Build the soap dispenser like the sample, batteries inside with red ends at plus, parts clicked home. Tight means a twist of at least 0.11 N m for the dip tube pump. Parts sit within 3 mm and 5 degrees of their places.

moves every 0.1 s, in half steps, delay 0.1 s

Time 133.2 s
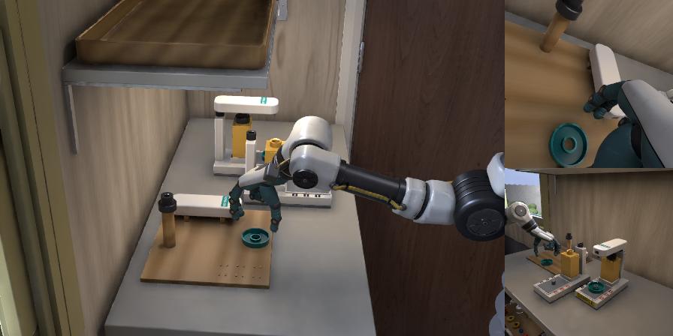C527 R502662507500600500417500556070t515505624i524589625m506589625r490540566l479539559e598631473

R501526499
R501534499
R503532497t500506500i499495500m500495500
R503522497
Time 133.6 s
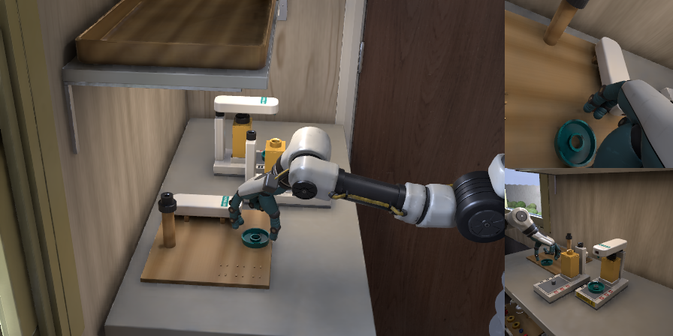C527 R502669507501600500417501556067t515506624i524588625m506588625r490540566l479539559e599631472

R501510499t500506500i500495500m500495500
R501502499t500505500i500495500m500495500
Rt500505500i500495500m500495500
Rt500504500i500495500m500495500
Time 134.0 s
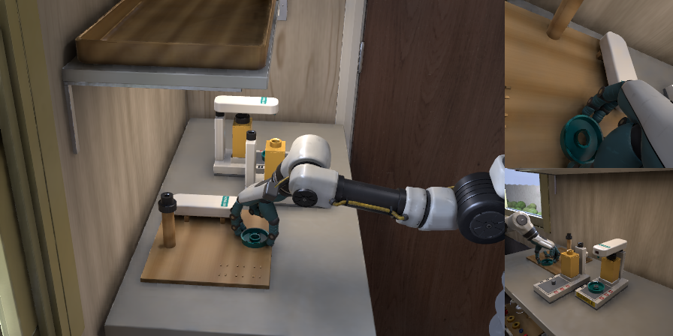C527 R502671507500600500417500556054t515512624i524581625m506581625r490540566l479539559e599632472

Rt500499500i500499500m501500500
Rt501507500i500498500m500498500r500501499
Rt501514499i499495499m500495499r500500497l500500498
Rt501519498i499492499m500492499l501500497
Rt501517498r500500497
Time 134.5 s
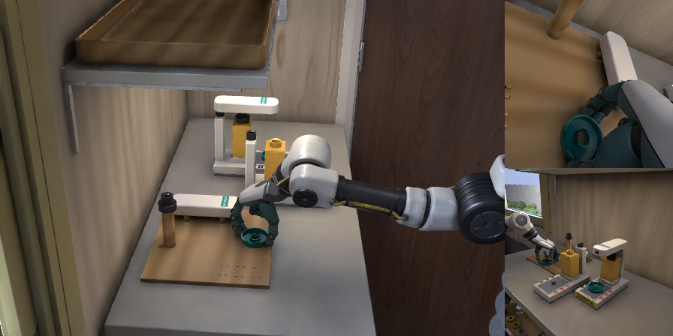C527 R502670507500600500417500556051t515514624i523581625m506580625r490540564l479539558e599632472

R501494499t501518497i499490499m500491498r500500497l501501497
R506484503501500501500r500500497
R514474511501502504500r500500497l500500498
R533474532503506508500r500501497l500500498
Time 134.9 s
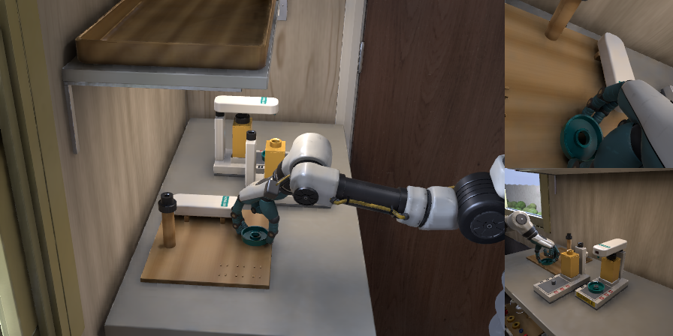C527 R503668508499600500417499556051t515514624i523580625m506580625r490540560l479540555e600632473

R552478553506508511500
R562486565506510511500r500501498l500501498
R565490568506510508500
R566488567504512507500
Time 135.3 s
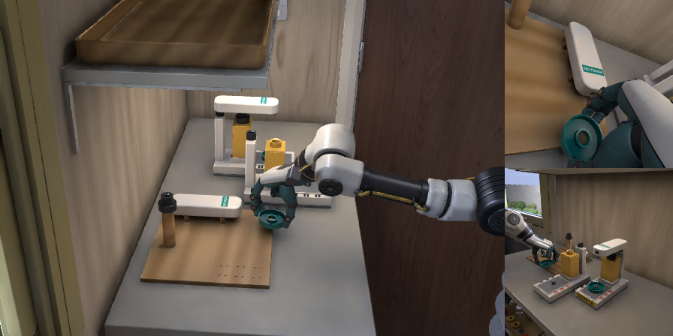C527 R514666521492600504422491562051t515514624i523580625m506580625r490541558l479540552e614633485

R569484564506512506500r500501499l500501499
R572478558506512506500
R572474558504514504500
R560470564500516500500r499501499l500501499
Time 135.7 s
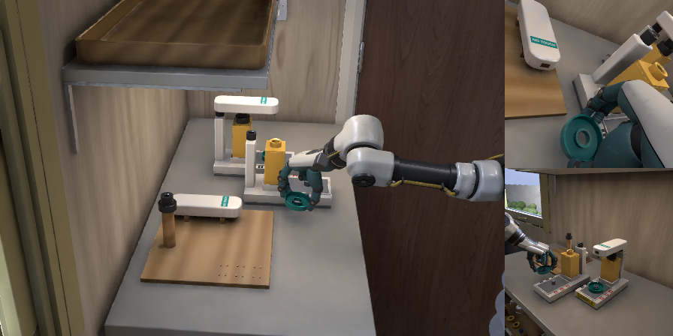C527 R529662535489599509428486568051t515514624i523580625m506580625r490542557l478541552e631628500

R542470571496516493500
R515472579490514487500
R494480578486512483500
R484488557487510487500
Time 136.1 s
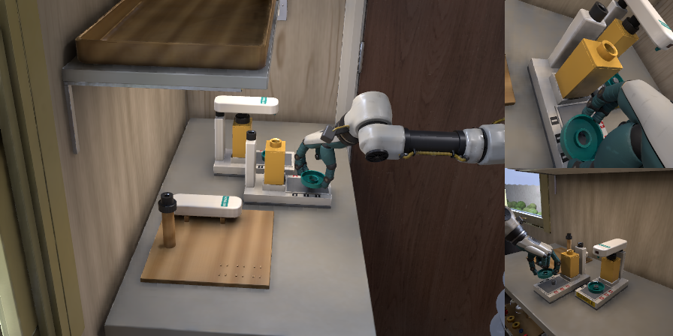C527 R534657551497600503435496576051t515514624i523580625m506580625r490542556l478542551e631617515

R485496533491506492500
R492498514496502496500
R500498503
hold
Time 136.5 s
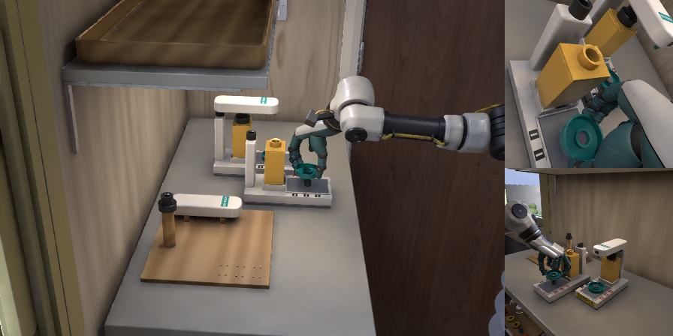C527 R532657555501600498437502577051t515514624i523580625m506580625r490542556l478542551e626616516

hold
hold
R500502497
R500510497
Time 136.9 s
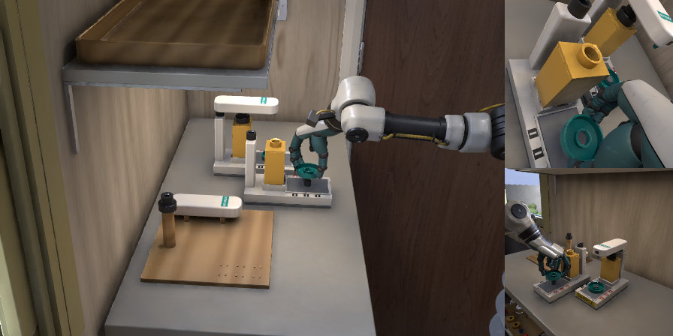C527 R532657555500600499437501577051t515514624i523580625m506580625r490542556l478542551e626616516

R500516497
R500520497
R500522497
R501520499
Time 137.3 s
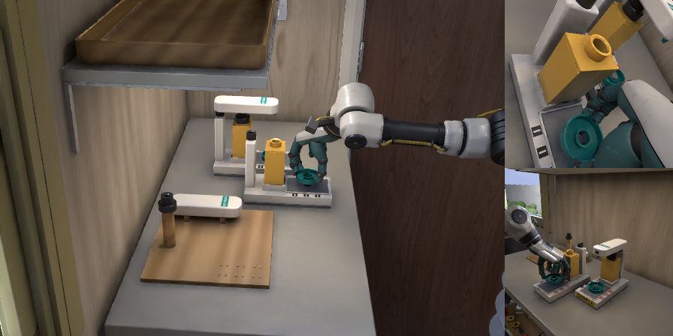C527 R532662555501600499437501577051t515514624i523580625m506580625r490542556l478542551e626618513

R501514499
R500508497
R500504497
hold
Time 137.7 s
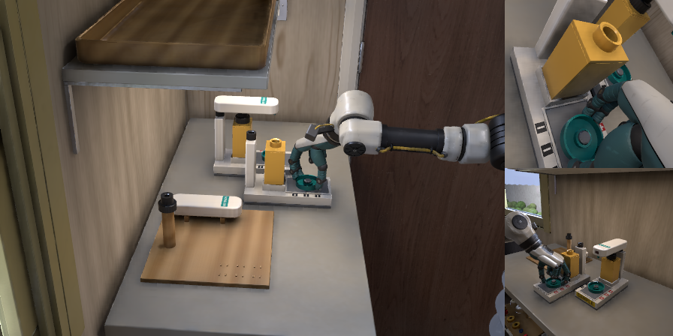C527 R532665555500600499437501577051t515514624i523580625m506580625r490542556l478542551e625619512

hold
Rt500509499i500495500m500496499
Rt500499500i500499500m500499500
Rt500498500i500502500m500502500
Rt500496500i500504500m500504500
Rt500495500i500506500m500506500r500499502l500499501
Ri500504500m500504500r501497503l501498505
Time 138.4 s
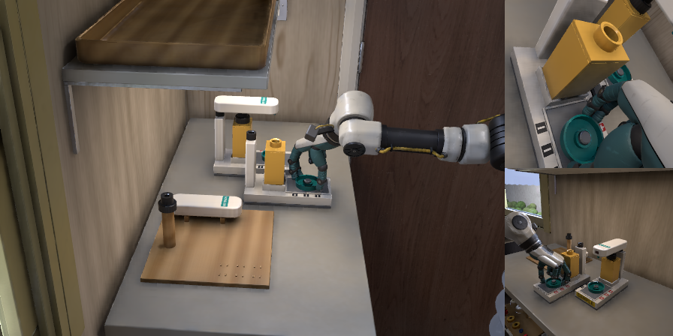C527 R532665555500600499437501577059t515510624i524584625m506584625r490542556l478542551e625619512

Rt500498500r500499506l500499503
Rr500499504l501498505
R500490497l501499504
R501480496501500499500r500500502
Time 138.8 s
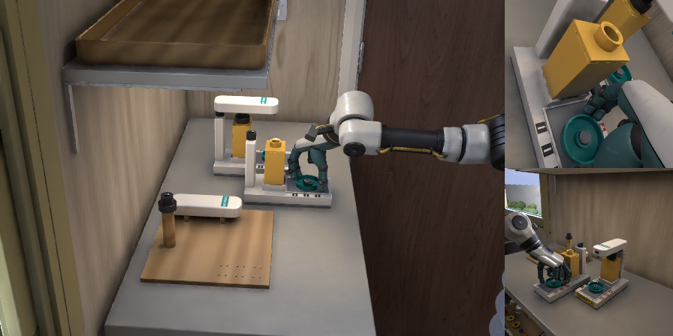C527 R532665555500600499437501577063t515508624i524586625m506586625r490540562l478540556e625619512

R510458484503498500500t500506500i500495500m500495500r500500504l500500503
R519434463506494500500
R520422439510486501500i500495500m500495500
R513422421511480503500t500499500i500499500m500499500
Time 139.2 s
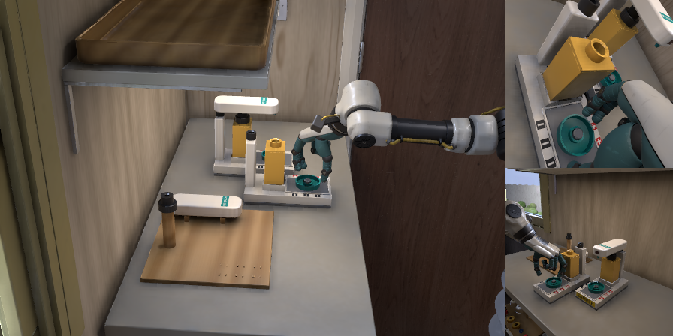C527 R535653549500600503433498574053t515513624i524581625m506581625r490540566l478539560e632615517

R485440421511476503500t500504500i500498500m500498500l501500499
R441462432510472501500t500503500i500497500m500497500l501500500
R407484444508472500500i500498500m500498500
R393496455508472497500t500499500m500501500
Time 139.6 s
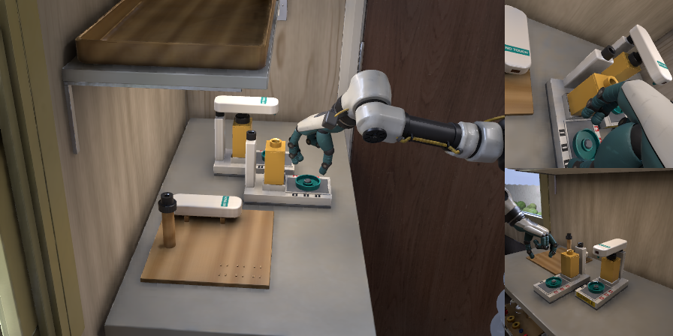C527 R525645535497599510421491560048t515515624i524579625m506578625r490540566l479539560e622624506

R392498457508472497500t500504500i500498500m500498500r500500499l500500499
R395494454508474500500t500501500i500499500m500500501r500500501l500499500
R399490452510474501500t500505500i500498500m500497500r500500499l500500499
R402488452510474501500t500499500i500501500m500500501r500500501l500500501
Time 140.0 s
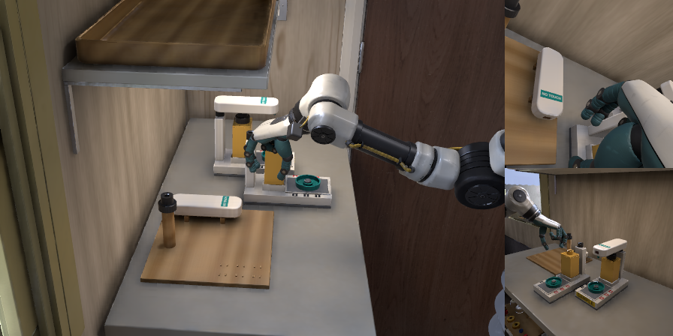C527 R505644527497599515412490546046t515517624i524578625m506578625r490540566l479539559e604627492

R403490454510474501500i500501500m500500499
R407496458509476503500m500501500
R426502467506480503500
R450504477504486501500t500499500
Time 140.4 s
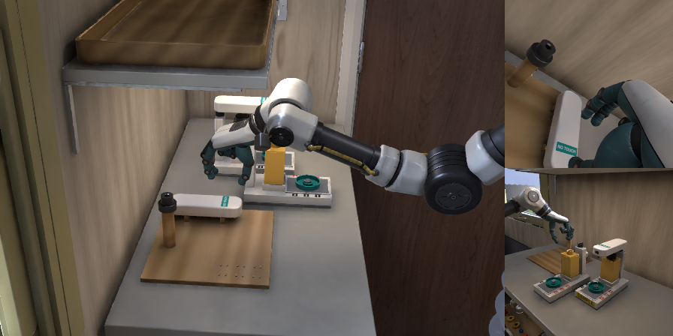C527 R483644518493598520404487526047t515516624i524578625m506578625r490540566l479539560e583621479

R476504488i500499500
R491500494501498501500
hold
hold
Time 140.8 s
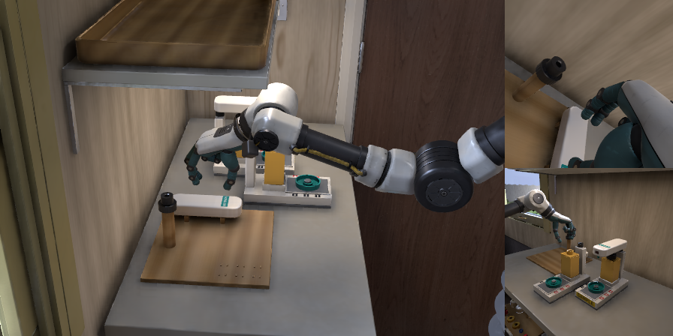C527 R480645517492597521404487523047t515516624i524578625m506578625r490540566l479539560e581619477

hold
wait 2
Re499510504
Re497518506
R503496497e493524507
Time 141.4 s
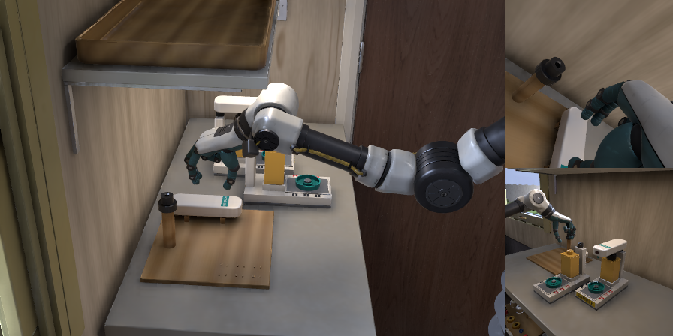C527 R480645517492597521404487523047t515516624i524577625m506578625r490540566l479539560e581621477

R501490499e492524509
Re492528509
Re489532509
Re489532509
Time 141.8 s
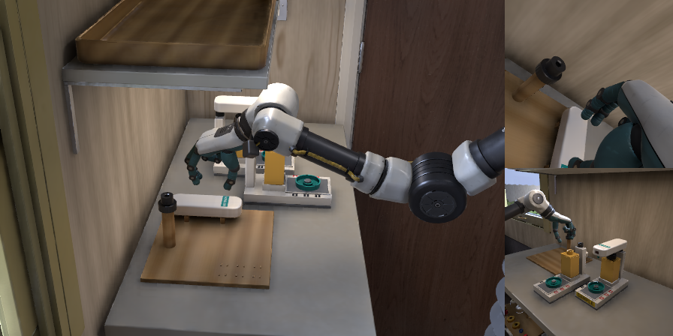C527 R480645517492597521404487523047t515516624i524577625m506578625r490540566l479539560e579627478

Re486532509
Re486532509
Re486532509
Re483530509
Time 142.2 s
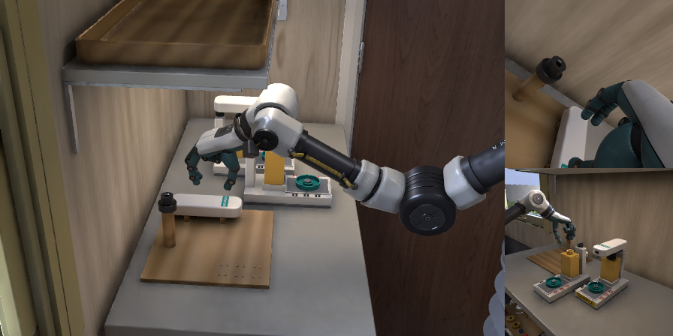C527 R480645517492597521404487523047t515516624i524577625m506578625r490540566l479539560e576634479

Re483530509
Re483532509
Re483528509
Re486522509
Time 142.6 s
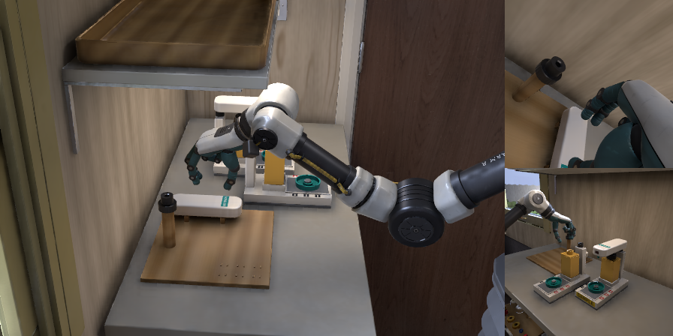C527 R480645517492597521404487523047t515516624i524577625m506578625r490540566l479539560e572641480

R501496499e490516507
Re493512507
hold
hold
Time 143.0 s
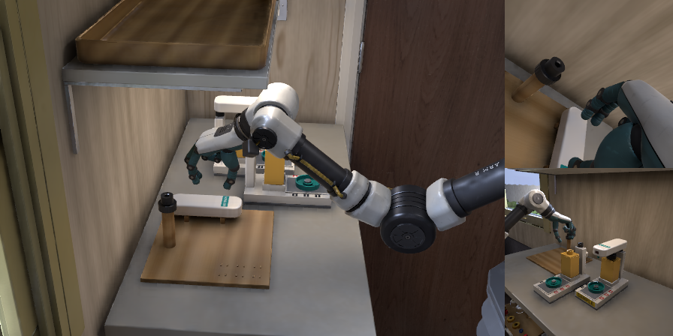C527 R480645517492597521404487523047t515516624i524577625m506578625r490540566l479539560e571643481

hold
R503500497
hold
hold
